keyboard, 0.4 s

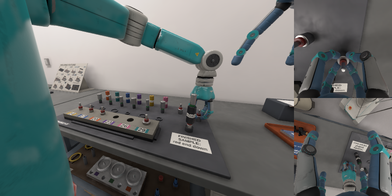R 231 -14 160, 0 100 0, -64 0 77, 126, tips 0 -73 123, 72 0 123, 0 72 123, -72 0 123. L 217 194 372, 0 100 -1, 91 1 42, 21, tips 0 18 122, 17 0 122, 0 -16 122, -17 0 122. Base. Head 50 18. Camera 1080, 0 30 95, 100 0 0

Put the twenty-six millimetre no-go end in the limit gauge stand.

L> a27 r32 w13 x16 thumb 0 -8 -5 index -11 0 -9 middle 0 10 -9 ring 11 0 -9
